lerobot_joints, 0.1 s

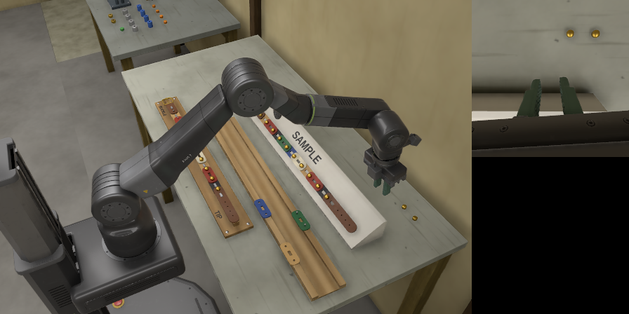R joints 12 60 46 3 66 -18, 744 -205 94, 15 2 -99, 8 -100 0, 25. Torso joints 477. Base. Camera 83 -791 1020, 26 67 -70, 91 -41 -5
{"j1.pos": 12.3, "j2.pos": 59.9, "j3.pos": 46.0, "j4.pos": 2.9, "j5.pos": 66.0, "j6.pos": -17.8, "grip.pos": 23, "t1.pos": 476.9, "forward.pos": 0.0, "left.pos": 0.0, "turn_left.pos": 0.0}

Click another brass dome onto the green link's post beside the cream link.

{"j1.pos": 14.6, "j2.pos": 67.4, "j3.pos": 34.1, "j4.pos": 3.4, "j5.pos": 69.8, "j6.pos": -20.1, "grip.pos": 23, "t1.pos": 476.9, "forward.pos": 0.0, "left.pos": 0.1, "turn_left.pos": 0.0}
